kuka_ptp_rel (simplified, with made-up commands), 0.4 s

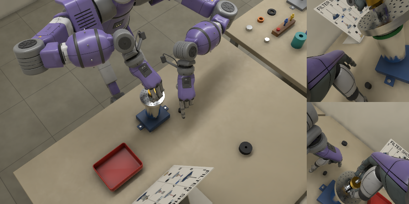R joints -27 128 79 125 79 -72 64, 492 -121 196, 0 0 -100, 98 21 0, 36, tips 15 21 124, 21 72 125, 4 72 125, -12 73 122. L joints 110 31 -77 111 53 -74 49, 533 -8 62, 0 0 -100, -87 50 0, 71, tips 15 12 123, 16 -105 124, 6 -43 74, -10 -40 66. Torso joints 313. Base. Camera 1044 -469 1142, -45 29 -84, 57 82 -2

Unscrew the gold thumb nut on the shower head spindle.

R: PTP_REL {A1 -2.46, A2 -3.55, A3 1.88, A4 -2.52, A5 6.51, A6 7.43, A7 -21.10}
R: GRIP(22.5)
R: SET_thumb({thumb_x -0.1, thumb_y 3.5, thumb_z 0.0})
R: SET_index({index_x 0.0, index_y -6.9, index_z 0.0})
R: SET_middle({middle_x 0.0, middle_y -6.8, middle_z 0.0})
R: SET_ring({ring_x 0.0, ring_y -6.9, ring_z 0.0})
L: PTP_REL {A1 3.26, A2 1.06, A3 1.64, A4 1.13, A5 4.47, A6 -1.36, A7 0.89}
L: GRIP(44.1)
L: SET_thumb({thumb_x 0.1, thumb_y -18.0, thumb_z 0.8})
L: SET_index({index_x 0.3, index_y 17.8, index_z 0.6})
